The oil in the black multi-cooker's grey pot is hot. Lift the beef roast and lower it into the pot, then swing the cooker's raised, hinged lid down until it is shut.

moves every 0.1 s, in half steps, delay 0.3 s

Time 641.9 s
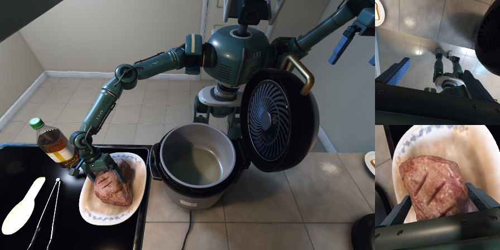C550 R428681323532588465406535501110e443608405 L622563363499600500400499500110e654538423

R508524502514496513500
R506526503512496514500
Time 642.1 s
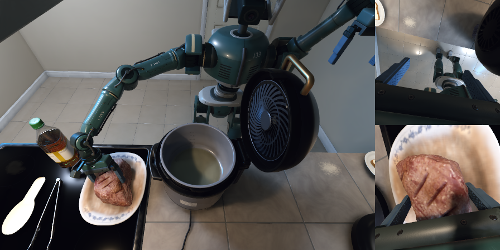C550 R428682323530590469405531501110e444608403 L622563363499600500400499500110e654538423

R505526501509496511500
hold
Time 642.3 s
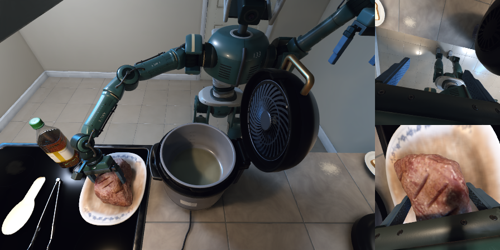C550 R429682323527593473404528501110e446607401 L622563363499600499400499500110e654538423

R503524501506498506500
hold
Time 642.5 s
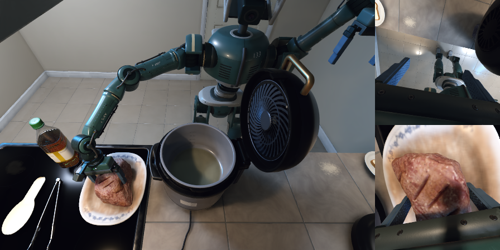C550 R429682323524594476403525501110e446607401 L622563363499600499400499500110e654538423

hold
R503524501504498507490
